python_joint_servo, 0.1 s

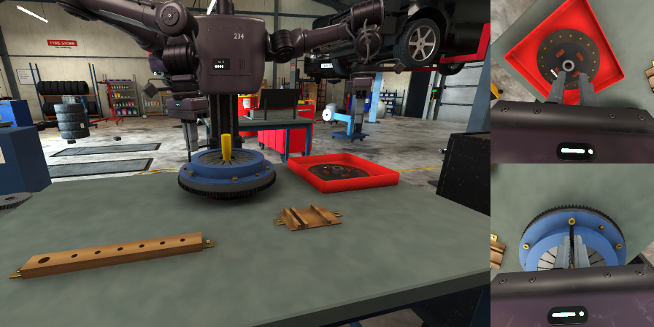R joints 108 40 -116 108 -70 10 32, 454 -158 998, -1 4 -100, -82 -58 -2, 5. L joints 124 70 -124 112 -83 9 0, 423 350 1046, 0 0 -100, 77 -63 0, 20. Torso joints 802. Base. Camera 1068 -154 1135, -93 21 -29, 22 98 -1
right.servo_j([1.877, 0.691, -2.026, 1.888, -1.218, 0.167, 0.558])
right.gripper.move(0.005)
left.servo_j([2.156, 1.215, -2.171, 1.953, -1.453, 0.161, 0.002])
left.gripper.move(0.020)
torso.move(0.802)
base.move(0.000, 0.000, 0.000)

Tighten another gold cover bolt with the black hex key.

right.servo_j([1.878, 0.691, -2.025, 1.889, -1.218, 0.166, 0.563])
right.gripper.move(0.000)
left.servo_j([2.158, 1.218, -2.171, 1.957, -1.454, 0.160, 0.004])
